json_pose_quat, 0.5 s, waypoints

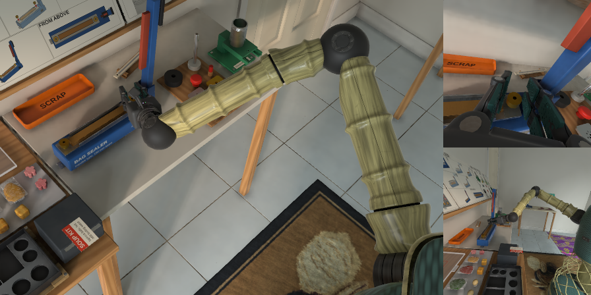R 907 -381 106, 77 -53 -37, -57 -82 0, 32. Base. Camera 307 359 1172, 22 -55 -81, -86 -50 10
{"arm": {"position": [0.907, -0.381, 0.106], "rotation": [0.166, 0.789, -0.246, 0.538], "gripper": 0.032}, "base": [0.000, 0.000, 0.000]}

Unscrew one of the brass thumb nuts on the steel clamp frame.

{"arm": {"position": [0.907, -0.382, 0.106], "rotation": [0.167, 0.789, -0.246, 0.537], "gripper": 0.000}}
